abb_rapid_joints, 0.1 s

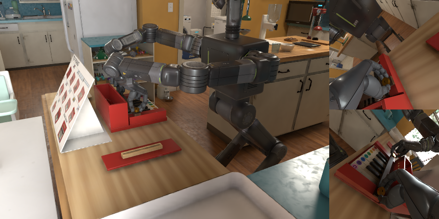R joints 111 61 -112 95 129 -60 -71, 484 -260 953, 14 -1 -99, 1 100 -1, 19, tips 14 28 124, 23 63 125, 6 61 124, -10 42 56, -22 41 51. L joints 95 3 -88 53 120 -104 -123, 484 -23 952, 10 -13 -99, 99 9 8, 18, tips 16 -30 124, 24 -63 125, 6 -64 125, -10 -42 57, -22 -42 51. Torso joints 262. Base. Camera 835 928 1416, -41 -81 -42, -89 45 1
T_ROB_R: MoveAbsJ [111.3,60.9,-111.7,94.5,128.6,-59.5,-71.1], vmax, fine, tool0;
T_ROB_R: g_MoveTo 19.1;
T_ROB_R: Set_thumb [13.6,28.0,124.3];
T_ROB_R: Set_index [23.3,63.2,125.2];
T_ROB_R: Set_middle [6.1,61.0,124.1];
T_ROB_R: Set_ring [-9.8,41.7,56.3];
T_ROB_R: Set_little [-21.9,41.0,51.0];
T_ROB_L: MoveAbsJ [94.7,3.0,-87.7,53.1,120.5,-103.9,-123.1], vmax, fine, tool0;
T_ROB_L: g_MoveTo 18.2;
T_ROB_L: Set_thumb [15.8,-30.0,124.0];
T_ROB_L: Set_index [23.8,-62.6,124.9];
T_ROB_L: Set_middle [6.0,-63.7,124.9];
T_ROB_L: Set_ring [-10.1,-41.5,56.7];
T_ROB_L: Set_little [-21.6,-41.6,51.1];
Set_torso [261.9];
Set_base [0.0,0.0,0.0];

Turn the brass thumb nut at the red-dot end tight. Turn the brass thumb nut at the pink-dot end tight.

T_ROB_R: MoveAbsJ [110.6,60.1,-111.0,93.5,129.6,-61.9,-74.2], vmax, fine, tool0;
T_ROB_R: g_MoveTo 18.8;
T_ROB_R: Set_thumb [12.6,28.0,124.3];
T_ROB_R: Set_index [23.3,64.2,125.2];
T_ROB_R: Set_middle [6.1,62.0,124.1];
T_ROB_R: Set_ring [-9.8,40.8,57.3];
T_ROB_R: Set_little [-21.8,40.7,52.3];
T_ROB_L: MoveAbsJ [94.7,4.4,-87.4,55.6,120.5,-101.7,-119.1], vmax, fine, tool0;
T_ROB_L: Set_thumb [15.8,-29.0,124.0];
T_ROB_L: Set_index [23.8,-63.6,124.9];
T_ROB_L: Set_middle [6.0,-64.7,124.9];
T_ROB_L: Set_ring [-9.6,-41.1,57.9];
T_ROB_L: Set_little [-21.5,-41.2,52.3];
